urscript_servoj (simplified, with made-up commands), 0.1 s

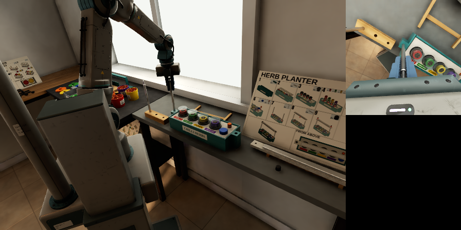R joints 38 19 -12 112 5 49 -29, 363 -330 205, 1 0 -100, -40 -92 0, 11. Torso joints 570. Base. Camera -617 -125 624, 85 -17 -50, -27 -95 -14
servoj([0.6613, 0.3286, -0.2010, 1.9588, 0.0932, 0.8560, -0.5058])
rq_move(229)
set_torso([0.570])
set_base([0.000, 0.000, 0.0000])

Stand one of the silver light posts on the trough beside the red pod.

servoj([0.6542, 0.3269, -0.2042, 1.9619, 0.0841, 0.8504, -0.4960])
rq_move(194)
set_base([0.000, 0.000, -0.0001])
